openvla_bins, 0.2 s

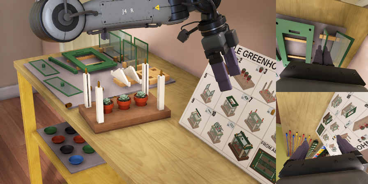R 228 -35 1098, 35 90 25, 39 -39 84, 94. L -146 -247 1966, 0 91 42, 85 -22 48, 7. Base. Camera 688, 0 -91 -42

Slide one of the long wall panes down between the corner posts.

128 128 128 128 128 128 255 128 128 128 128 128 128 0 128 128 128
